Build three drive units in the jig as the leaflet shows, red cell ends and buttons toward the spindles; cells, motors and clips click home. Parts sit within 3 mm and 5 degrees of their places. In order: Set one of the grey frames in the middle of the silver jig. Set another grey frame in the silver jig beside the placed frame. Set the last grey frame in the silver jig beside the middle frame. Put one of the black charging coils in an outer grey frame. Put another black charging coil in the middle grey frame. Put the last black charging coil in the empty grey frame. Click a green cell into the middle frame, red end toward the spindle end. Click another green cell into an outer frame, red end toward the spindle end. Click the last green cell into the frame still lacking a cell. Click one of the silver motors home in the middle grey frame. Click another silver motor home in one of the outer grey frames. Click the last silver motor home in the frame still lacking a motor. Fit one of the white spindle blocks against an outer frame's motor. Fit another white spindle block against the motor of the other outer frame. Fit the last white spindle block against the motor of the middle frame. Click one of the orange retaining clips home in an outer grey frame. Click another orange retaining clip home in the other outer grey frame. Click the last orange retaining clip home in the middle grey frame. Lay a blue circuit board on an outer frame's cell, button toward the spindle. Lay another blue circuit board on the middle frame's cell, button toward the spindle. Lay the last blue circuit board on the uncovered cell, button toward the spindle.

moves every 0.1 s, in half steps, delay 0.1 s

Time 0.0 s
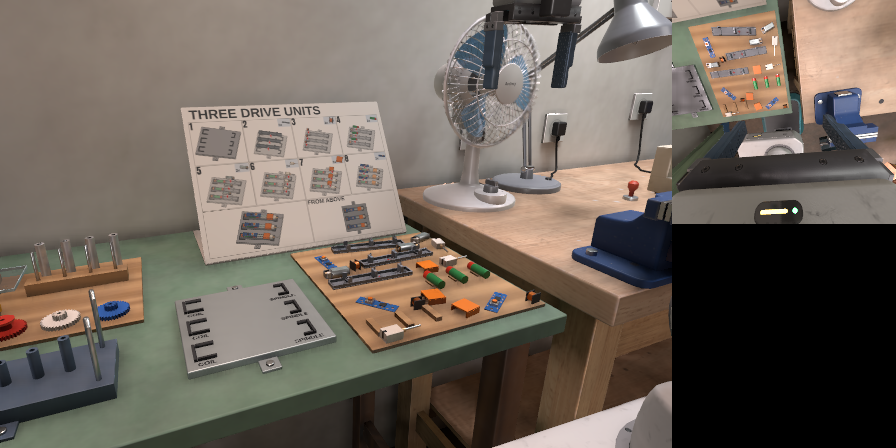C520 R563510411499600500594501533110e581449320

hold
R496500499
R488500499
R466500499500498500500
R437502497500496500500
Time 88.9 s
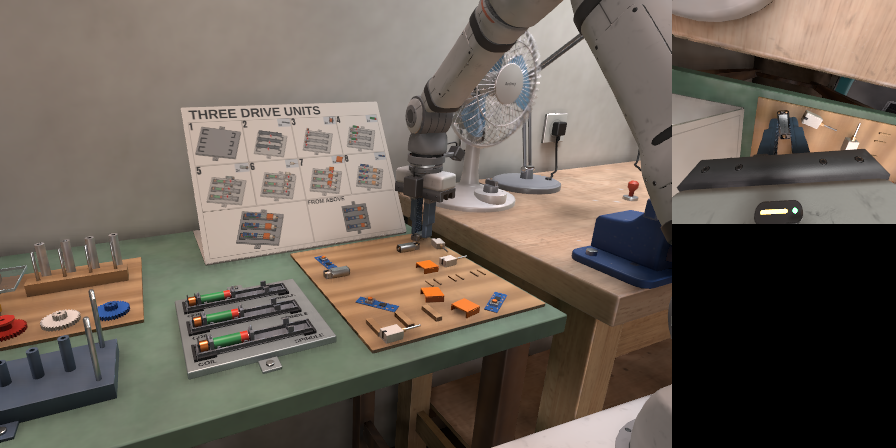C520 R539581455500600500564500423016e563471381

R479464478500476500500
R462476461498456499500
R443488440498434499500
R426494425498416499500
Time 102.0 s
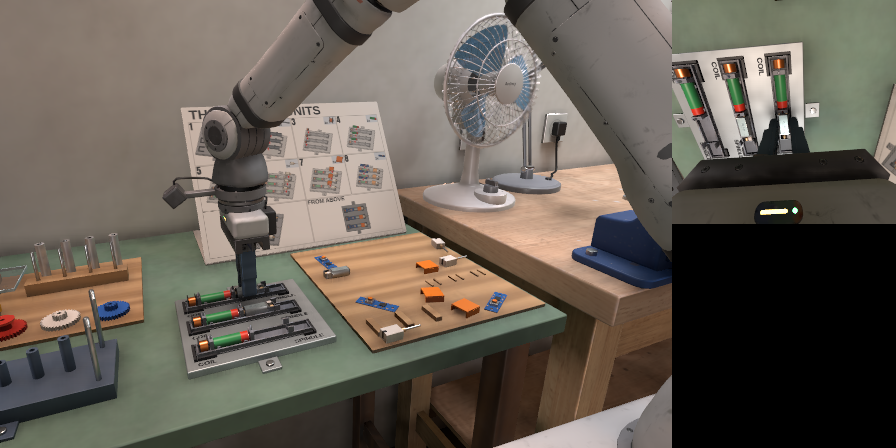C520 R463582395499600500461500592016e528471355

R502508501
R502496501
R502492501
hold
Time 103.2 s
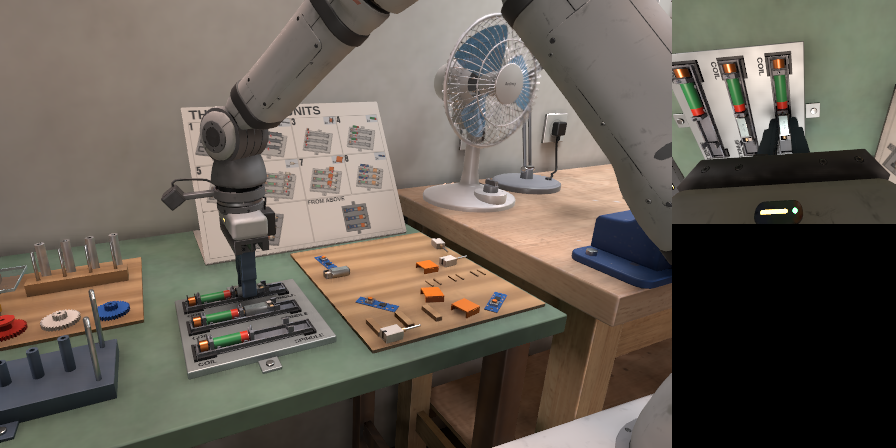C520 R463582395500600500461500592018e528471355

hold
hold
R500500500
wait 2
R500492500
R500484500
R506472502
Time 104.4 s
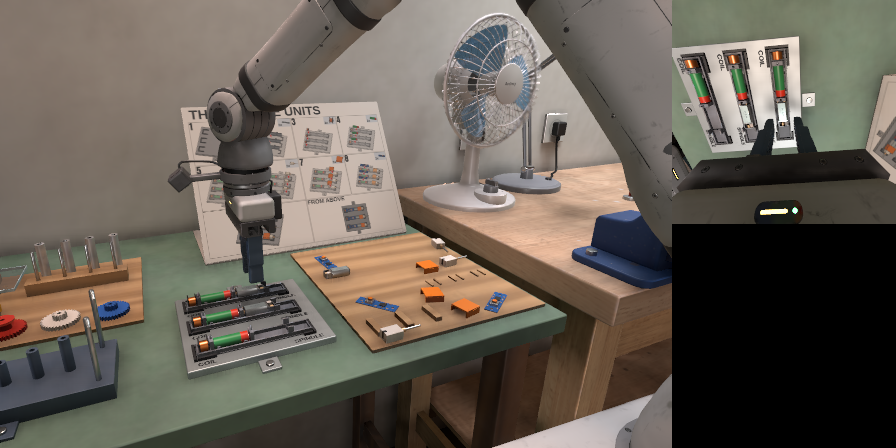C520 R467576398500600500461500592028e533468354

R608498566500502500500
R606500562
R591500553500502500500
R559500535
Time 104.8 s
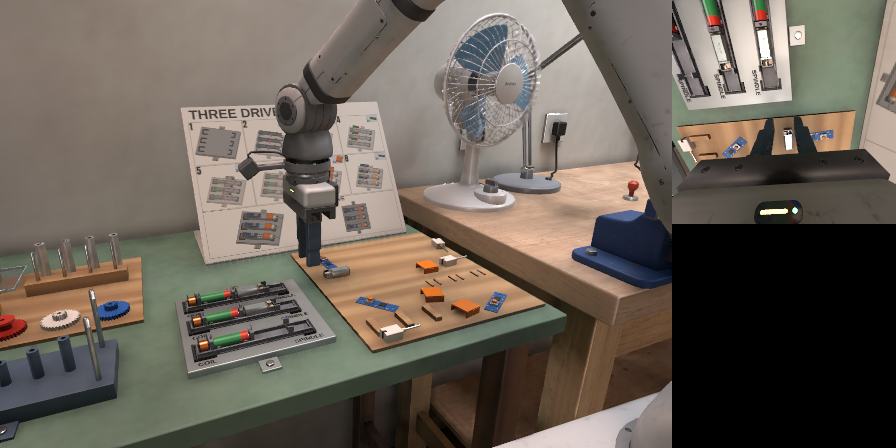C520 R488575411499600500463500593028e544464358

R529500518
R511500506
hold
hold
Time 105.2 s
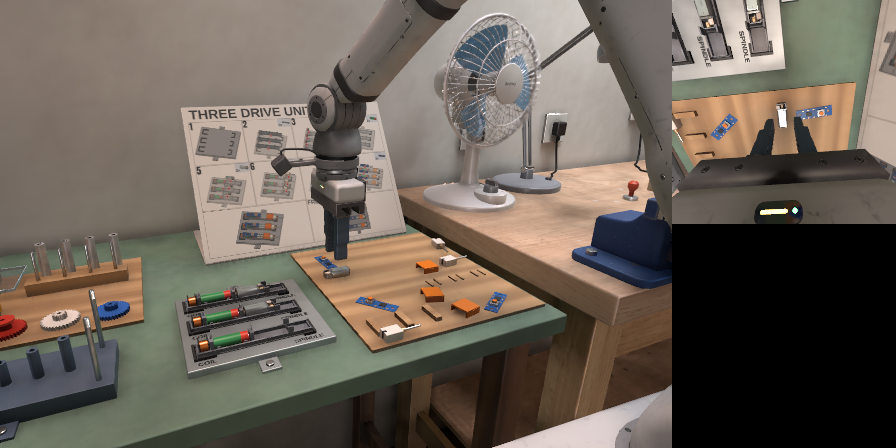C520 R496575416499600500463500593028e547463359

hold
R500508497
R502518497
R501526498
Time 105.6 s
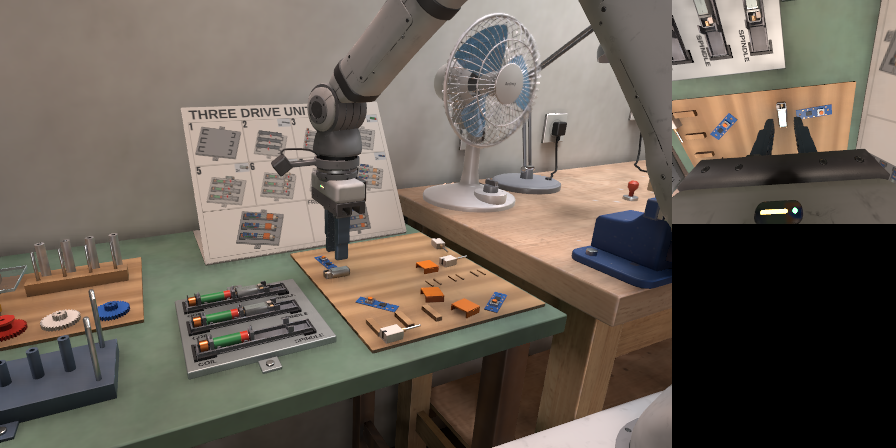C520 R496576416499600500463500593028e547463359

R501528498
R501524498
R501518498
R500512500
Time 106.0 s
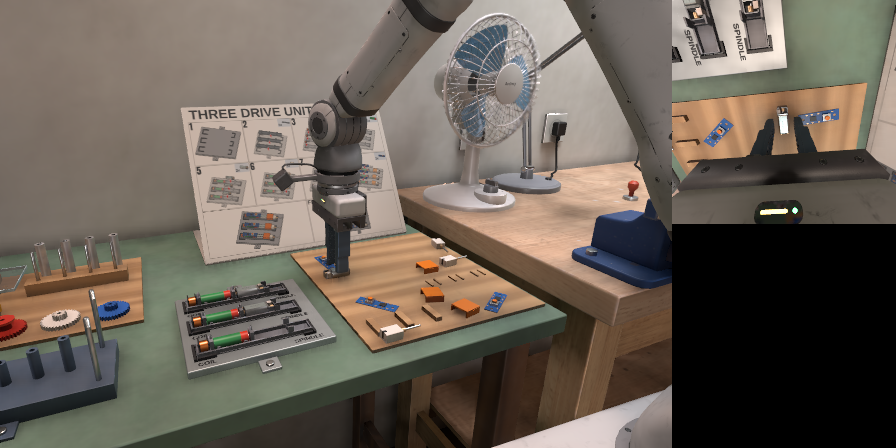C520 R496581415500600500463500593028e546465361

hold
R500502500
R500500500500500500472
hold
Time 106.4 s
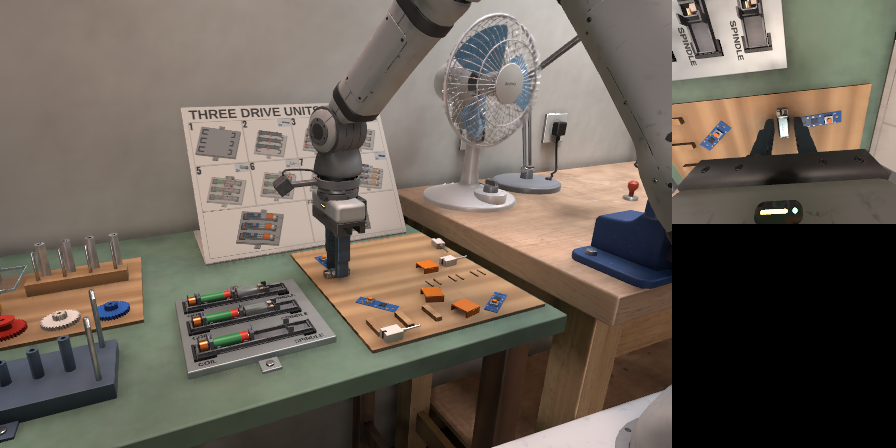C520 R496583415500600500463500593028e545466362

hold
hold
hold
hold
R501492498
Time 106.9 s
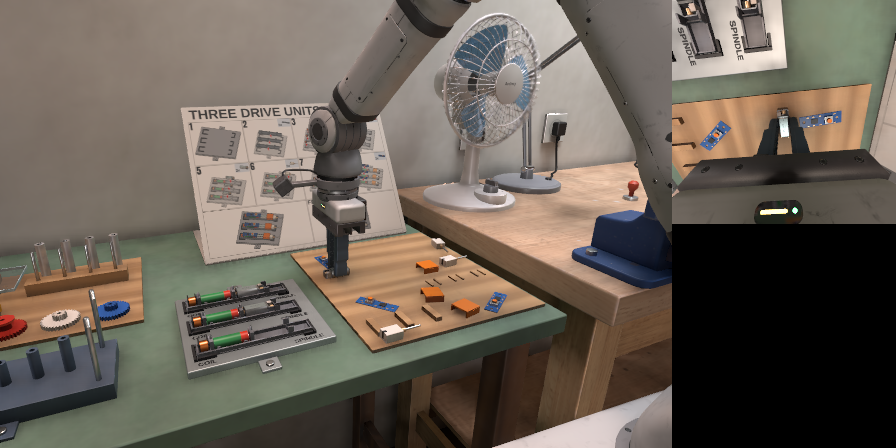C520 R496583415500600500463500593016e545466362

R501482498
R500466497500504500500
R496456495500510500500
R492464484500530500500
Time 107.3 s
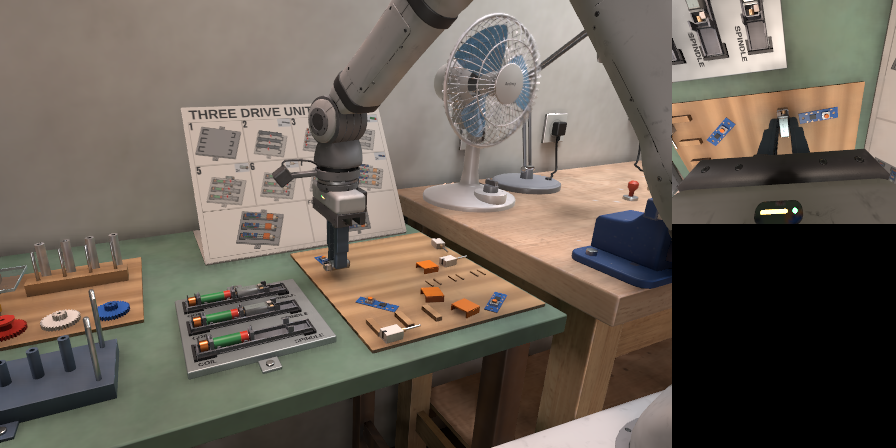C520 R496578415500600500465500594016e546464360

R486480472500554500500
R479492461500578500500
R475496450501594498500
R475498448503602500500
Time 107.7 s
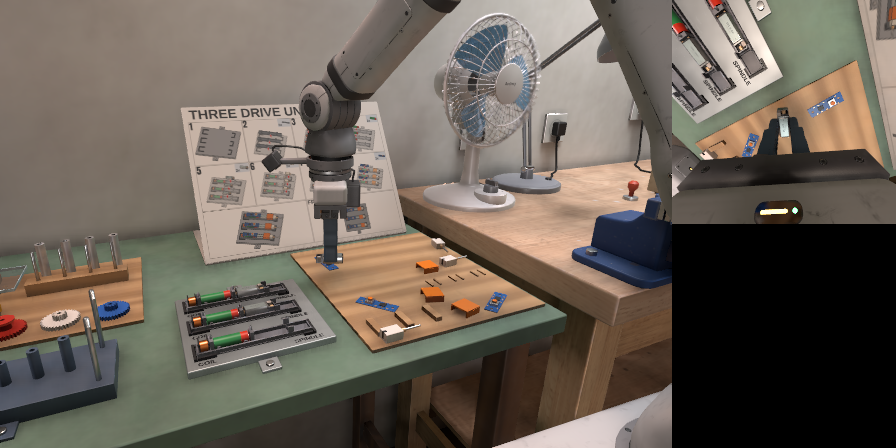C520 R493574408500600500509500600016e547462356

R473498446502604501500
R473500446502606501500
R473500446500606500500
R474500445502606501500
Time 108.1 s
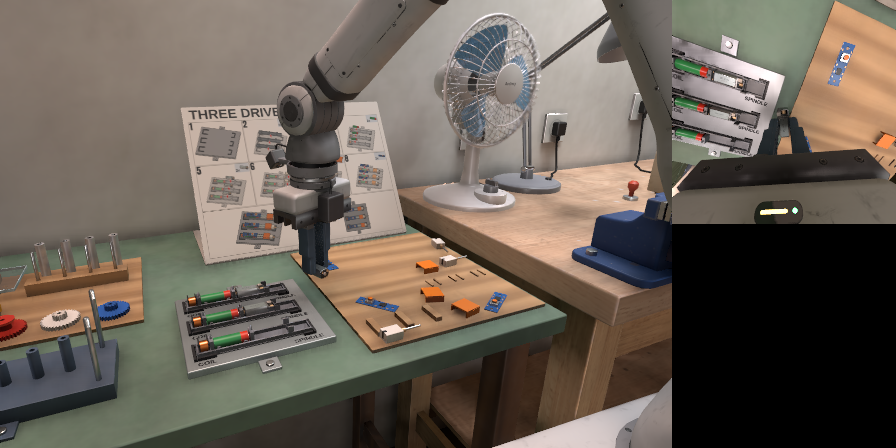C520 R487574397501600501576498565016e546460350

R476500446502606501500
R473500446502604501500
R473500446503604500500
R473498446503606500500
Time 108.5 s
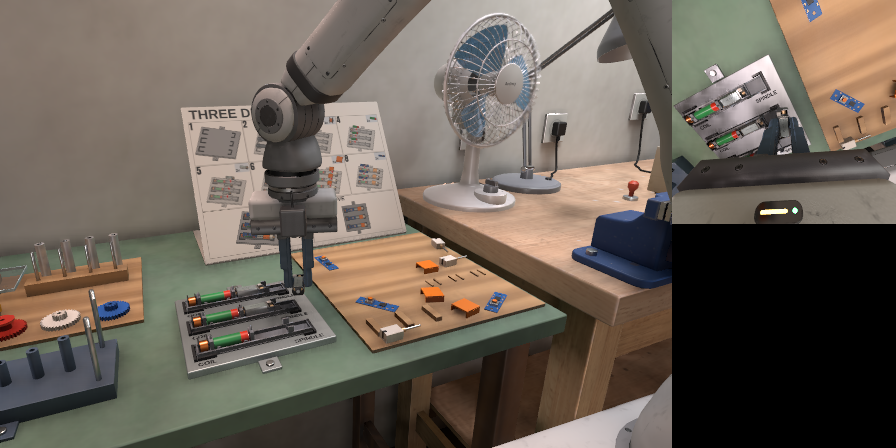C520 R482574385502600502600498494016e544460345

R475498448504606501500
R476500449503604502500
R478502450503596502500
R481502460502578501500
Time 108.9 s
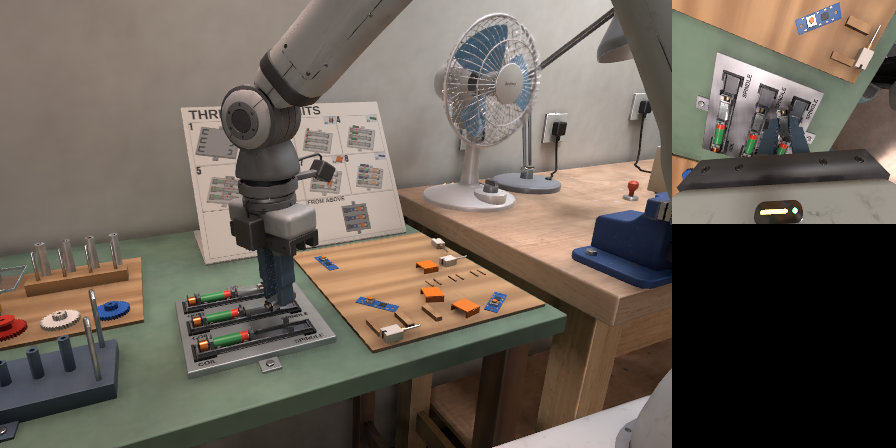C520 R477574374503600502568499427016e542460341

R486506472502556501500
R493508487500530500500
R496508495500510500500
R498504499500502500500
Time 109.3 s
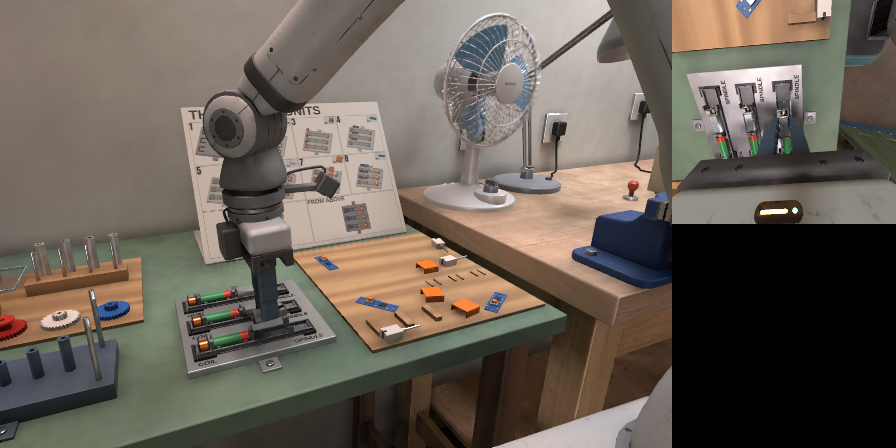C520 R474576369504600501539500408016e539460339

hold
hold
R503506500
R504512501
R504516501
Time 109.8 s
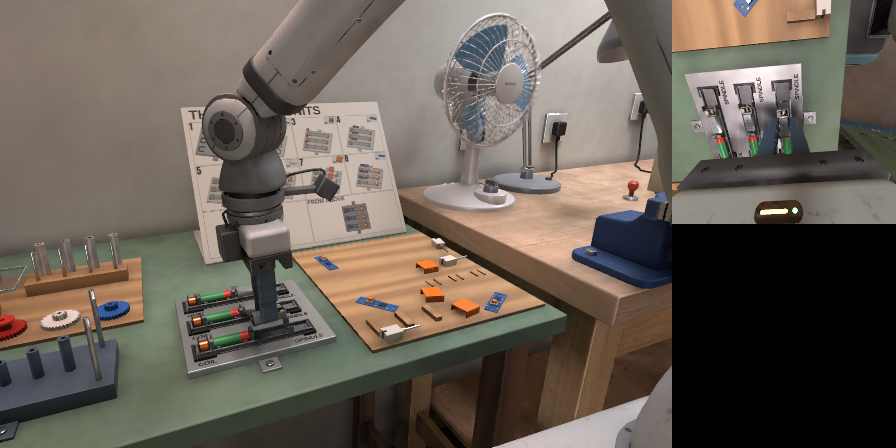C520 R475577369504600501539500408016e539460339

R502516501
R500512500
R500508500
R498506499
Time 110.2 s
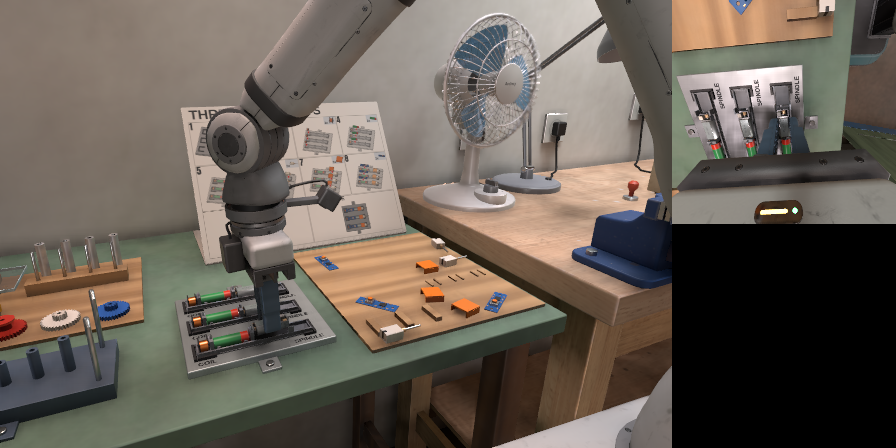C520 R475580369504600501539500408016e538461340

R497504498
R498506499496500505500
R500512500495500509500
R502520501
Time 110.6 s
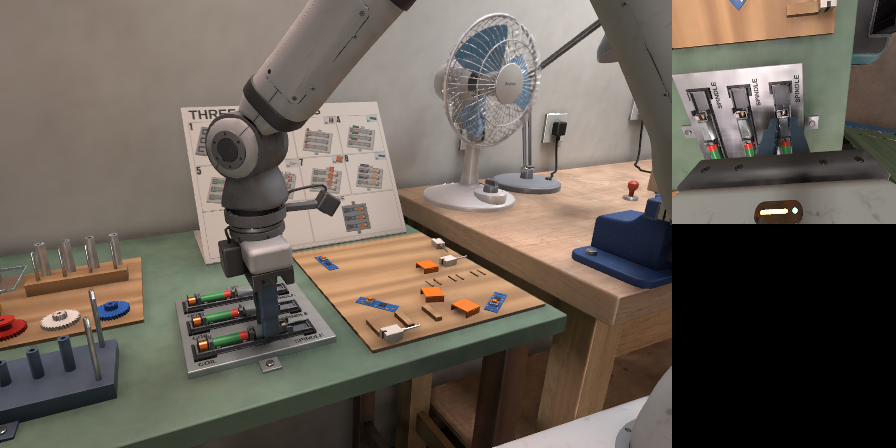C520 R475581369503600501539499408016e537461340

R503526500
R503528500
R502522501
R502510501
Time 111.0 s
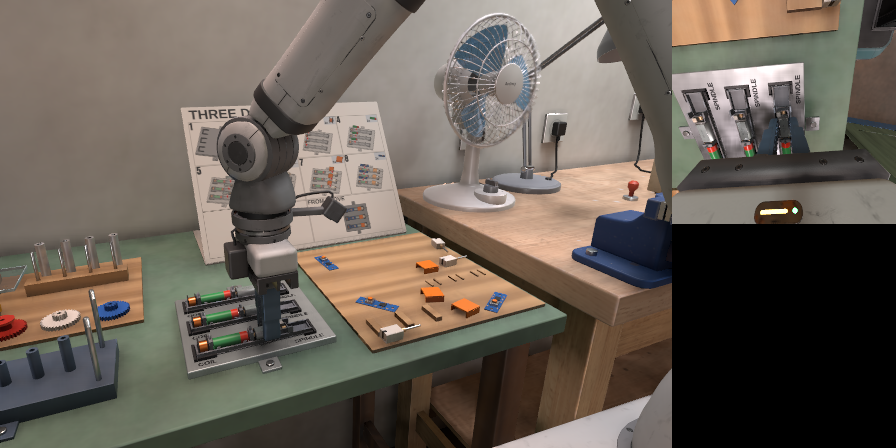C520 R475582369499600500539500408016e538461341

R502498501
R502494501
hold
hold
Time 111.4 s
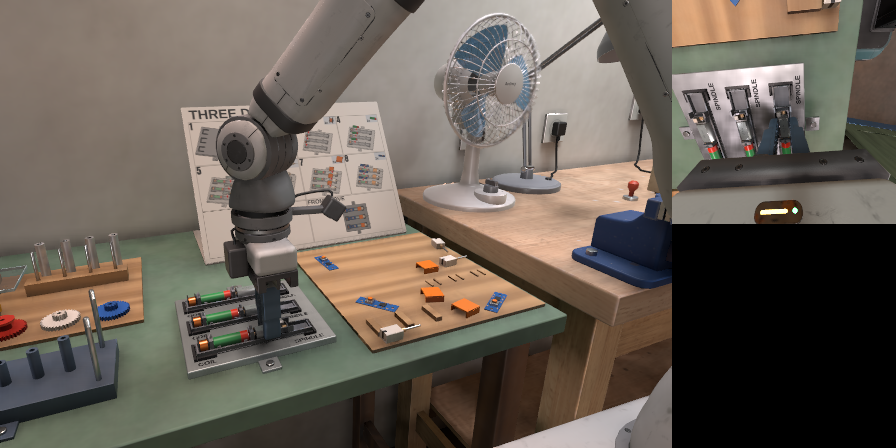C520 R475582369500600499539499408016e538461341

hold
hold
R501500498
R501504498
R500506500499500502512
